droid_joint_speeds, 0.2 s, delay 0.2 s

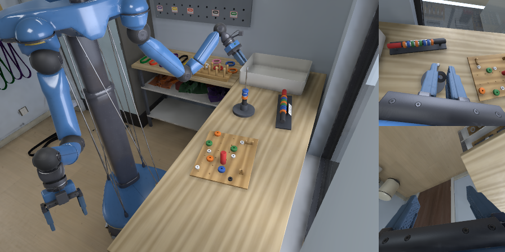R joints 23 20 110 0 -108 -23, 548 -416 242, 35 -15 -93, 3 99 -15, 94. L joints 79 32 103 42 -107 138, 320 719 350, 69 16 -71, 24 -97 1, 20. Torso joints 716. Base. Camera 1205 -366 1003, -62 47 -63, 64 77 -6

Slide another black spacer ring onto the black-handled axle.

[-0.01, 0.00, 0.01, -0.01, -0.01, 0.00, 0.00, 0.00, 0.01, -0.02, 0.00, 0.01, -0.01, 1.00, 0.000, 0.000, 0.000, 0.00]
